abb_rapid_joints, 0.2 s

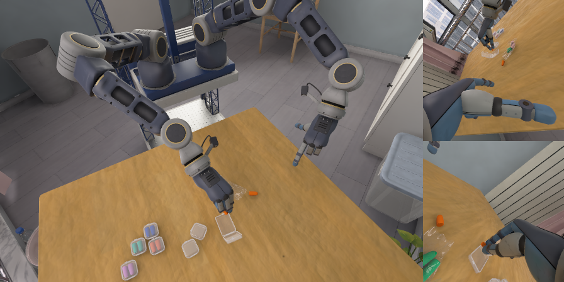R joints 46 66 63 91 53 -22 -108, 883 -174 54, 34 4 -94, 92 21 34, 0, tips 12 33 106, 14 44 106, 5 37 56, -8 35 50. L joints 12 55 14 61 29 54 -83, 855 99 70, 0 0 -100, -47 88 0, 74, tips 68 23 79, 24 -93 102, 4 -33 54, -9 -32 50. Torso joints 391. Camera 1100 -288 583, -61 26 -75, 46 89 -7
T_ROB_R: MoveAbsJ [46.0,65.7,63.4,91.3,53.3,-21.5,-108.2], vmax, fine, tool0;
T_ROB_R: g_MoveTo 0.0;
T_ROB_R: Set_thumb [12.5,33.2,105.9];
T_ROB_R: Set_index [14.4,44.5,105.7];
T_ROB_R: Set_middle [5.3,36.6,55.7];
T_ROB_R: Set_ring [-8.3,35.1,49.5];
T_ROB_L: MoveAbsJ [12.3,54.8,13.5,61.0,28.6,53.6,-82.8], vmax, fine, tool0;
T_ROB_L: g_MoveTo 73.6;
T_ROB_L: Set_thumb [68.1,23.2,78.9];
T_ROB_L: Set_index [24.4,-92.7,102.0];
T_ROB_L: Set_middle [4.2,-33.4,54.1];
T_ROB_L: Set_ring [-8.7,-32.0,49.7];
Set_torso [390.9];

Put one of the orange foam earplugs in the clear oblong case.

T_ROB_R: MoveAbsJ [47.8,72.1,69.3,91.3,42.1,-30.7,-99.7], vmax, fine, tool0;
T_ROB_R: g_MoveTo 0.2;
T_ROB_R: Set_thumb [13.0,44.5,102.3];
T_ROB_R: Set_index [15.8,34.1,101.8];
T_ROB_R: Set_middle [5.3,36.6,56.1];
T_ROB_R: Set_ring [-8.3,35.1,49.4];
T_ROB_L: g_MoveTo 73.4;
T_ROB_L: Set_thumb [68.2,23.0,79.1];
T_ROB_L: Set_index [23.7,-92.1,102.1];
T_ROB_L: Set_middle [4.3,-34.2,54.7];
T_ROB_L: Set_ring [-8.7,-32.0,49.6];
